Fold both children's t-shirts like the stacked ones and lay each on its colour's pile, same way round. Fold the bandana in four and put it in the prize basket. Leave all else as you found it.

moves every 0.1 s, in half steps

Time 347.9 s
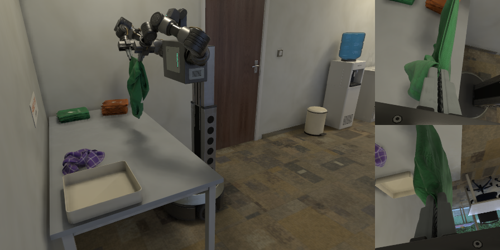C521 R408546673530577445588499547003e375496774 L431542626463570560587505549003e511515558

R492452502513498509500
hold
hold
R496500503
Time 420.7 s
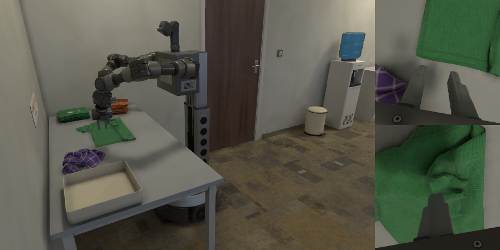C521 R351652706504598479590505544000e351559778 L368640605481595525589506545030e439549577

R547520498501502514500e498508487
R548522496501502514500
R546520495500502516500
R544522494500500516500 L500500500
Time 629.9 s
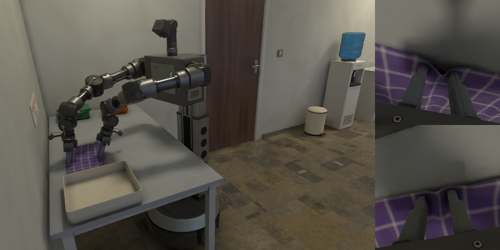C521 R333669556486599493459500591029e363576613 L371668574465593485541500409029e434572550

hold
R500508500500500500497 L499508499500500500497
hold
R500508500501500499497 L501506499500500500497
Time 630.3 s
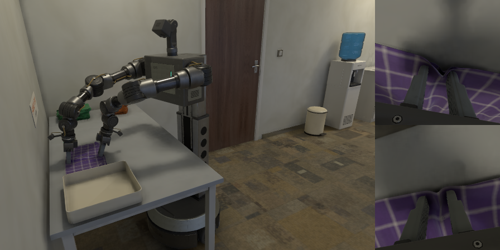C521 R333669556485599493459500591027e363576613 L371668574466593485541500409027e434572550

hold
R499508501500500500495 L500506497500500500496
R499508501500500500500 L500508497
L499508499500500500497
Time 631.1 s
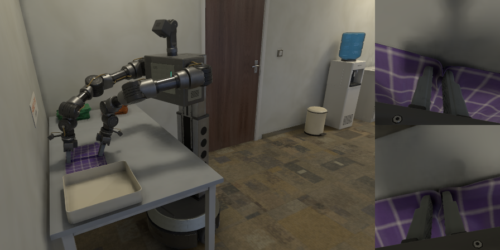C521 R333669556486599493459500591016e363576613 L371668574466593485541500409015e434572550

L500506500500500500500
R500508500500500500494 L501506499500500500494
R500508500500500500494 L500508497501500499494
hold
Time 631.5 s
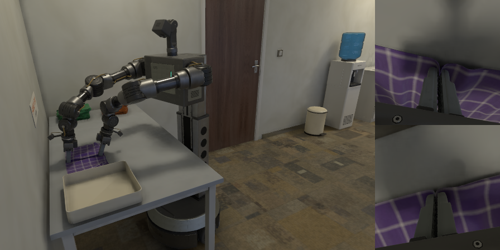C521 R333669556485599493459500591003e363576613 L371668574465593485541500409004e434572550

hold
L500506500
hold
hold
L499508499
hold
L500506500
hold
hold
L500508500
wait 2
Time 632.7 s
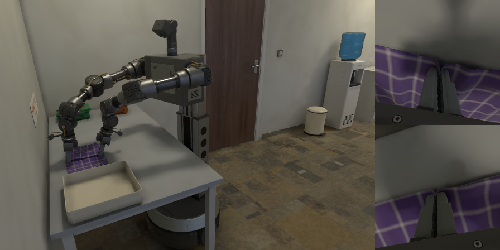C521 R333669556485599493459500591003e363576613 L371668574466593485541500409004e434572550

L500506500
hold
hold
L500508500
hold
hold
L500506500
hold
hold
L500508500
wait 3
L500506500
hold
hold
L500508500
hold
hold
L500506500
hold
hold
L500508500
hold
hold
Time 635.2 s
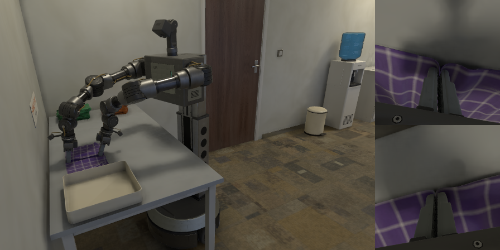C521 R333669556485599493459500591003e363576613 L371668574466593485541500409004e434572550

hold
L500506500
hold
hold
L500508500
hold
hold
L500506500
hold
hold
L500508500
hold
hold
hold
L500506500
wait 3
R499506501
R497502500501500499500 L500504500e503514497
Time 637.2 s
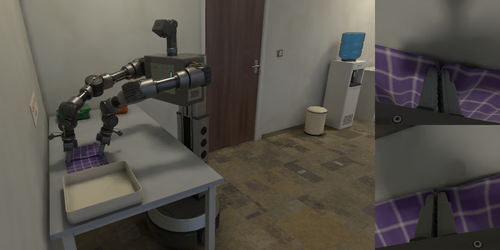C521 R333669556486599493459500591003e363576613 L371668574466593485541500409004e434572550

R497500500 L503502500e507516490
R499496499 L503498500e506512492
R500486500 L503490500e503500494
R500474500 L500478500
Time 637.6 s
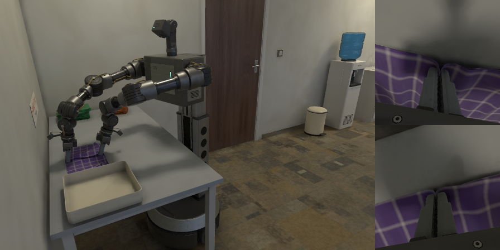C521 R332667556486599494459500591003e363575613 L371667574466593485541500409004e435574548

R499464501 L500466500
R500460500 L500460500
R500458500 L500458500
R501458499 L500458500
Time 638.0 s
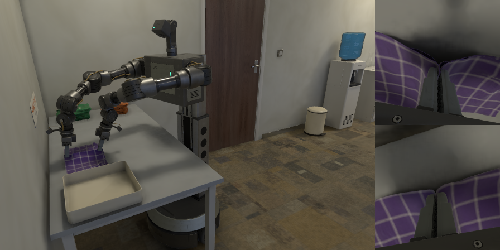C521 R332660556486599494459500591003e361570614 L371659574466593485541500409004e435569547

R500458500 L501458501
R500460500 L501460501
R500474500 L500474500
hold
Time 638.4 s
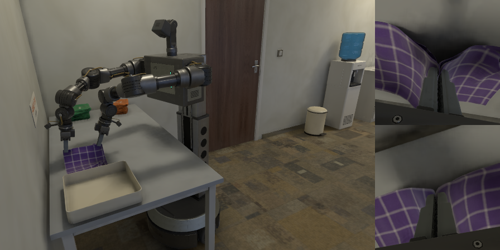C521 R332653556486599494459500591003e359565615 L371653574466593485541500409004e435564546

R500500500 L501500499
hold
hold
hold
hold
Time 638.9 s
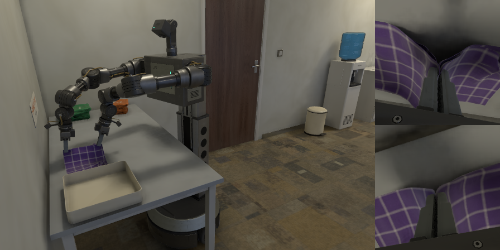C521 R332653556486599494459500591003e359565615 L371653574466593485541500409004e435564546

R500482500 L501482501
R500464500 L501464501
R500450500 L501452501
R503450503501498501500 L501452501
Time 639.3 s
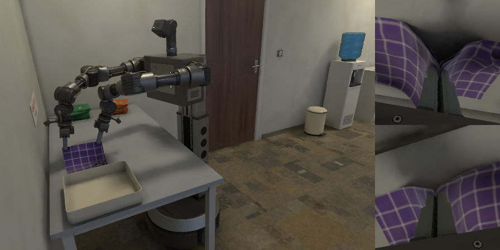C521 R332649556486599494459500591003e358561616 L371649574466593485541500409004e435560545

R501452501 L500452500
R500454500 L500452500
R500454500e499458504 L503454500
R500452500e499454507 L501452501
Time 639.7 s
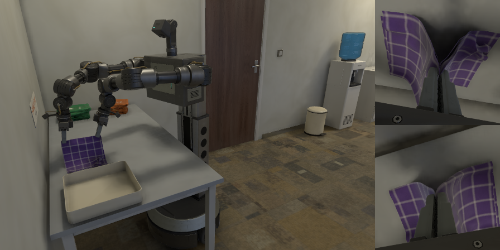C521 R332640556486599494458499591003e358554617 L371639574466593485541500409004e435554544

R501450501 L501452501
R501450499500500500500 L500450503
R501448499 L500450500
R500448500e504456504 L500450500e504458504
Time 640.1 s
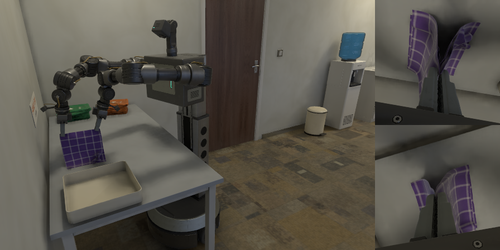C521 R333628556486599494458500591003e358547618 L371629574466593485541500409004e436548544

R500450500e507456504 L500448500e506450506
R500448500e510454501 L500448500e508438511
R503450500e511458503 L501450501
R500450500500502500500 L501450499
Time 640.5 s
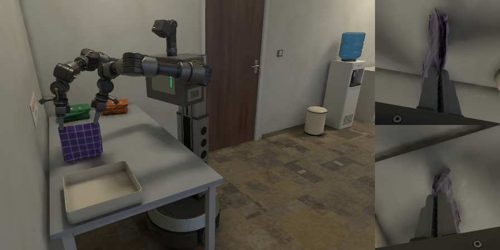C521 R333618556486599494458500591003e360538618 L371618574466593485541500409004e438537546

R500458503497510497500 L506460489496508499500
R500468506493518496500 L509468477493518499500
R500474508490524493500e483482525 L510474473492524497500
R500474508490524493500e486478525 L510474470492524497500
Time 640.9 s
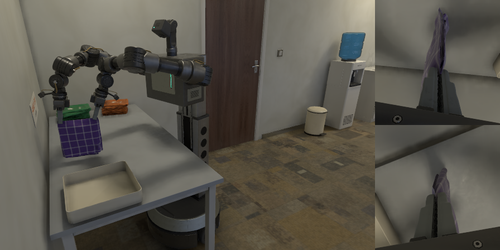C521 R333612557487599492466503594003e358533621 L372612571465593484534497406004e441532543

R500474508492526491500e489478525 L511474472489524497500
R503474508492526491500 L511474469490524499500
R503474508492526491500 L511474472490524499500
R501476507492524491500 L510476470492524497500
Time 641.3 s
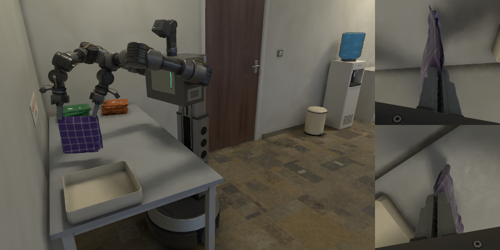C521 R333606559491599487485511598003e356530626 L374607565464592484516489402004e445527539

R504482507492524494500e489482525 L507482470490524499500
R508490506492524497500 L504488467492524500500
R513492504490524499500 L504494467492524500500
R513494501490526499500 L504494467493524501500
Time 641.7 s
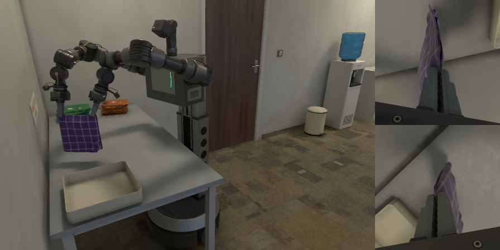C521 R334604560491598483502517598003e353528631 L375604559462591485500483401004e449525535

R511494503490526499500 L504496467493524501500
R510496504492526497500 L504494467493524501500e523506469
R513494504490524496500 L503494466492524503500e521508470
R513496504490524496500 L503494469492522503500
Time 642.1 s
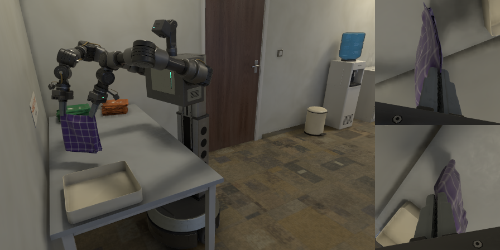C521 R336603560489597478519524595003e350528636 L376603552459590487484478404004e454525529

R513494504489524497500 L504494467490522501500
R513494504490524499500 L504494467490524501500
R513494504490524496500 L504494467490524501500
R513494504490524496500 L504494467492524503500
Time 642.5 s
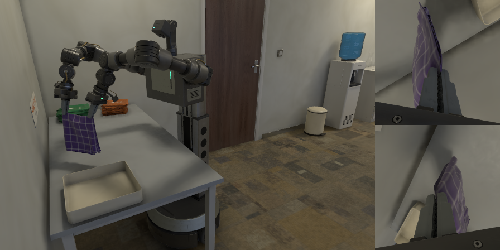C521 R339602561487595473535530589003e348529640 L376602546455589487469472409004e458525524

R511494503490524496500 L504494467492524503500
R513494501490524496500 L503494466492524503500
R517496500490526499500 L500496466493524501500
R520498497490526501500e506486500 L496498467494524503500
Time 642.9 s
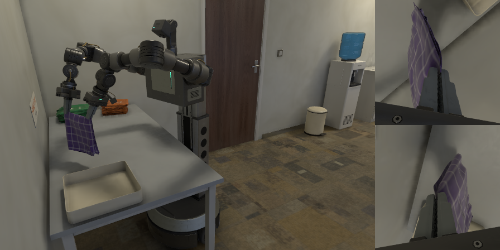C521 R341601561484594469550535579003e346530643 L377601539452587490455466417003e463525520

R523500494492526503500e513476493 L496500467496526504500
R524500493493526504500e516480485 L496500467494526506500
R527500493493528504500e513490482 L496498465494526506500
R525500494492528503500 L495500466494526506500
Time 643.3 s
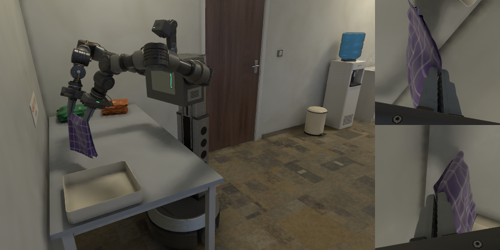C521 R345601560477592468561539569003e348527640 L376601534449586495444462426003e468527515

R523498494490526501500 L493500467494526506500
R521500496490526501500e516488482 L493500467494526506500
R524500496490526504500e524476479 L495498466493526507500
R525498494490526504500e526476478 L496498467493526507500
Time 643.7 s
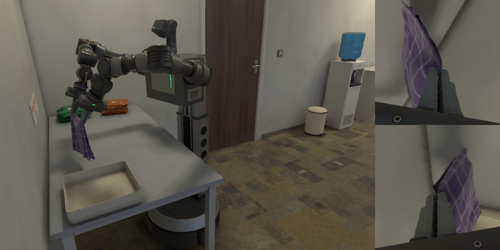C521 R350601559468589467573545552003e351524637 L374601526445583502432457440003e472530512

R525498494489526503500e526478478 L496500467493524507500
R523498494489524503500e526476478 L494500469493524507500
R513502499493516501500e518482485 L496500482
R506500500e509492494 L499498493499506504500
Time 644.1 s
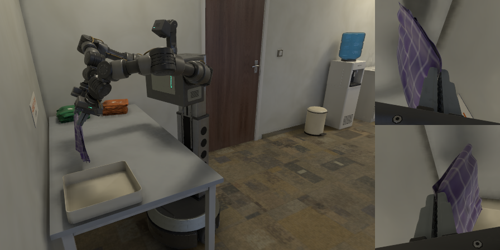C521 R355601558461586466578550537003e356520632 L373601521442581507426451453003e475531509

Re501498501
L500500500500500500500
hold
L500500500
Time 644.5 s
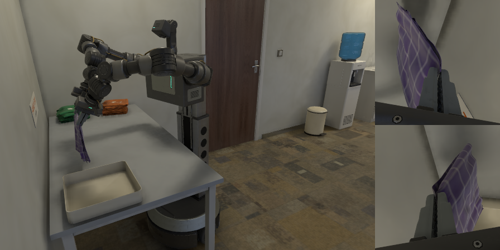C521 R355601558461586466579550536003e357520632 L373601520441581507426451453003e475532509

hold
R500500500
hold
hold
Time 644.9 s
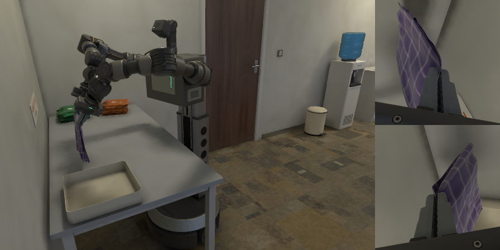C521 R355601558461586466579550536003e357520632 L373601520442581507426451453003e475532509

hold
hold
hold
B500500505
B500500518
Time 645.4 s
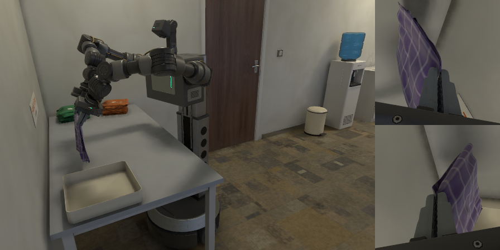C521 R355601558462586466579550537003e357520632 L374601520442581507427451453003e475532509

R501500499 B500500533
L504498496 B500500540
B500500532
B500500515
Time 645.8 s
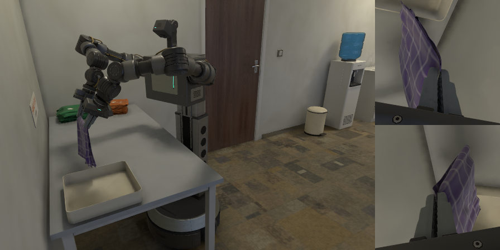C521 R364601545465586463575550544003e359520619 L387601509441581502432451446003e489532509

L495500507
R492500509
hold
hold
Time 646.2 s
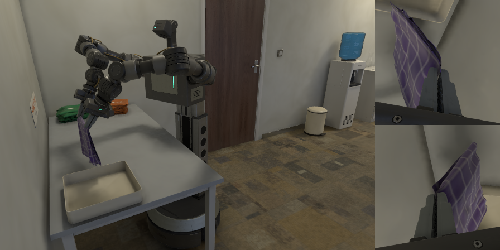C521 R364601546465586462575550544003e359520619 L386601510441581501431451446003e489532509

hold
R503498497
hold
hold
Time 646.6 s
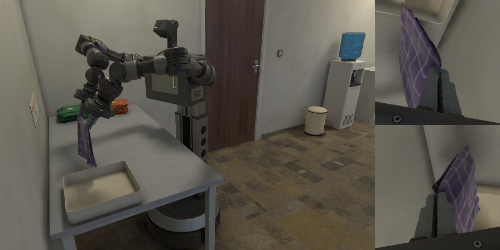C521 R364601545465586463575550544003e359520619 L387601510441581501432451446003e489532509

hold
hold
hold
hold
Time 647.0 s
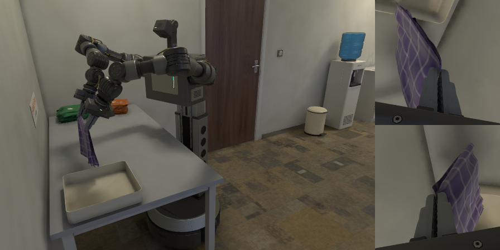C521 R364601545465586463575550544003e359520619 L387601510441581501432451446003e489532509

hold
hold
hold
hold
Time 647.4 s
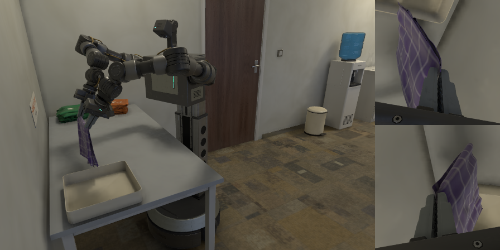C521 R364601545465586462575550544003e359520619 L387601510441581501432451446003e489532509

hold
hold
hold
hold
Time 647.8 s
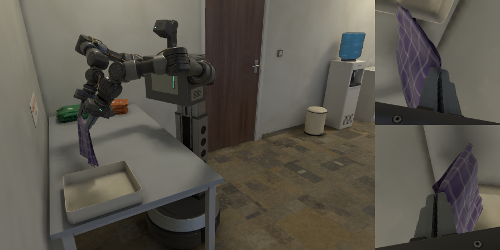C521 R364601545465586462575550544003e359520619 L387601510441581501432451446003e489532509

hold
hold
hold
hold
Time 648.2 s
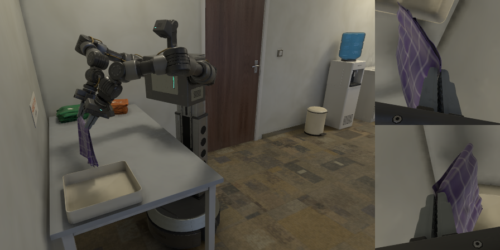C521 R364601545465586463575550544003e359520619 L387601510441581501432451446003e489532509

hold
hold
hold
R503500485498502501500 L502500483498502501500
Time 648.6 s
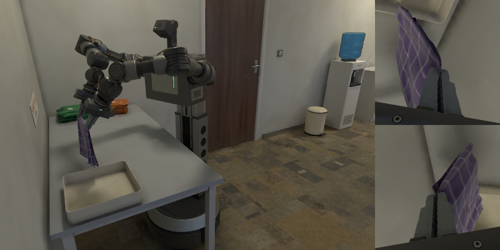C521 R364601545465586462575550544003e359520619 L387601510441581501432451446003e489532509

R506500469497504503500 L504500466497502503500
R510500458494504502500 L505500455497502503500
R512500457494504502500 L506500454497502503500
R510498458494504502500 L505500455494502502500
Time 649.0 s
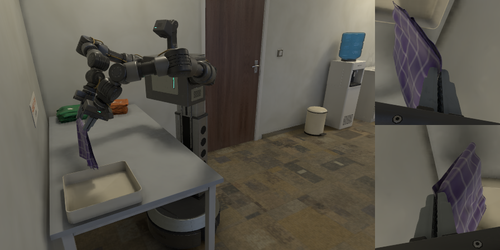C521 R365601539463584461575552541003e362521614 L387601503440580501432449448003e490533508

R510500461495504504500 L505500458494502502500
R510500461495504504500 L503498456494502502500
R510500461494504502500 L505498455495504504500
R510498458494504502500 L505500455
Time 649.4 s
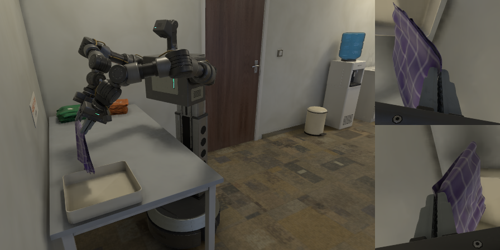C521 R367601530460582459575555537003e368523608 L388600494438579499431446451003e491534507

R509498460494504502500 L505502455496502501500
R509500460 L503500456494502502500
R509500460494502502500 L505498458494502502500
R509500460494504502500 L506498457495502504500
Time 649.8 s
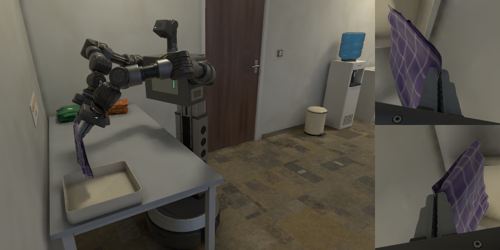C521 R369601522458581458575557534003e373526603 L389601485437578498431443454003e492536506

R510498458494504502500 L505498455495502504500
R507500458495502504500 L504500453495502504500
R503500456495502507500 L502500455497500505500
R500502456496500508500e540512473 L500502456497498505500
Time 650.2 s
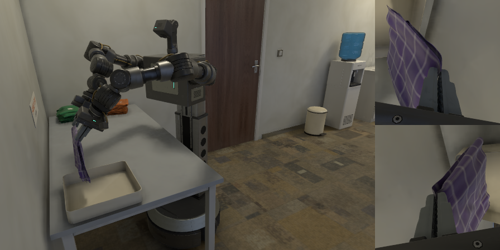C521 R370601515456578456575559531003e379528598 L389601477436576497432441456003e491538506

R500500456495500507500e541510472 L500502456497498505500
R502500455495500507500e540516473 L500502456495498507500
R500500456495502507500 L502500455495500507500
R500500456498502507500 L501502453496500508500
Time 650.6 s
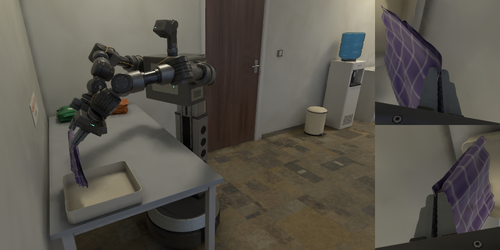C521 R370601505452575454572564528003e387532592 L389601467432573494435437457003e491541506

R502500455498500507500 L499500454498500507500
R502500455495500507500 L500502456498498507500
R502502458495500507500e538538477 L502502458497498505500
R498508468e526542481 L498508468497498505500
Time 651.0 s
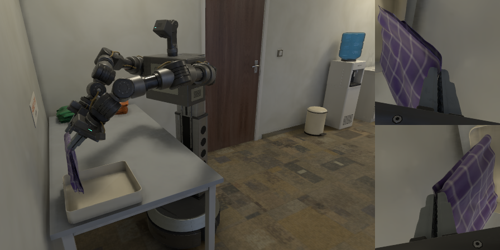C521 R370601496449572453569567527003e395538587 L389602458429570493438433458003e488545506

R495516481498500504500 L495514481
R491520489 L494520489
R492520491497500503500 L494518489498500501500
R495518491497500503500 L496518488498500504500
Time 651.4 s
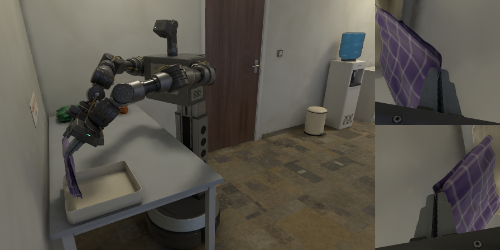C521 R369605493447570452568569526003e398544585 L388605455428569492440432459003e486549506

R497520490 L496522488
R496520488500500503500 L496520488
R494518489 L494520489498498501500
R496512495498502501500
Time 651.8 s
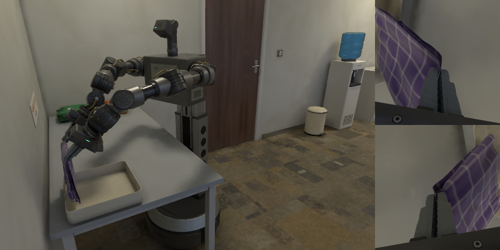C521 R368608491446569452567570526003e400548583 L388609453427568492441431459003e483553507

hold
R500498500498500501500 L500498500
R501498502
hold
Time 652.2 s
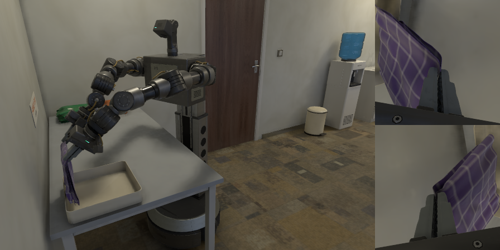C521 R368609490446568452566570525003e401549583 L387609452427567491441430459003e483554507

hold
hold
hold
hold
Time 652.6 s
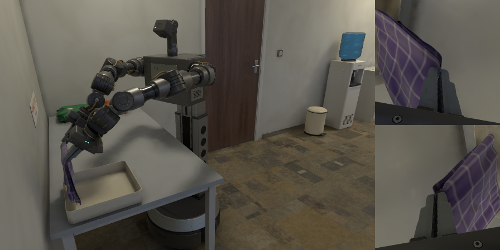C521 R368610490446568452567570525003e401549583 L387610452427567491441430459003e483554507

hold
hold
R497508500 L497508500
R494518499 L496516498
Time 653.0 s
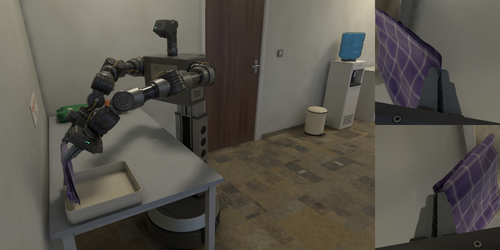C521 R368610490446568451566570525003e401549583 L387610452427567490441430459003e483554507

R493524498 L493524498
R492524496 L492524499500502500500
R492524496e502528496 L492524499
R494524499e500528497 L494522499
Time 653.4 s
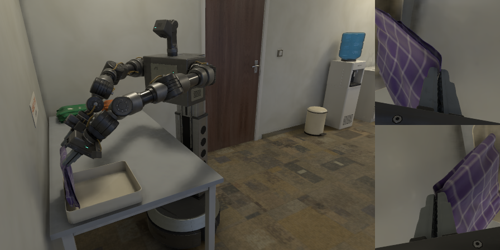C521 R367615489446568452566570525003e401553583 L386615452427567491441430459003e479558509

R500524503e496522498 L501522502
R508522507500500500500e494512499 L508524504
R513522507e492506499 L514522504
R518526509e493508498 L516526510
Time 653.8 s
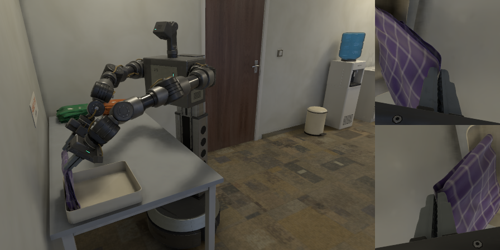C521 R368620490446569452567570525003e400557583 L386620453427567491441430459003e481562508

R519520511502500499500e491506502 L520518509
R524520514e493504501 L524520514502500499500
R527516514502500496500 L527514511
R528514513502500496500 L527514514502500496500
